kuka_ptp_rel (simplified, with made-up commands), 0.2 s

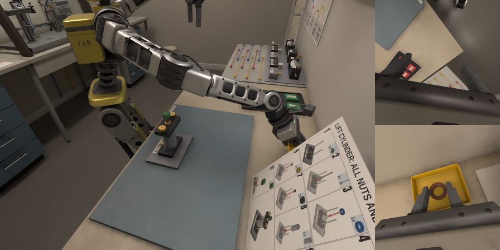R joints 65 59 -85 47 -122 32 48, 577 -636 64, 55 -43 -72, -62 -79 0, 37. L joints 113 8 -84 82 -69 101 -102, 403 -26 359, 0 0 -100, 0 100 0, 110. Torso joints 433. Base. Camera 102 -983 526, 20 78 -60, 96 -28 -5

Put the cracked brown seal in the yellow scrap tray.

R: PTP_REL {A1 -0.09, A2 -0.17, A3 0.00, A4 -0.28, A5 0.08, A6 -0.15, A7 -0.07}
R: GRIP(27.6)
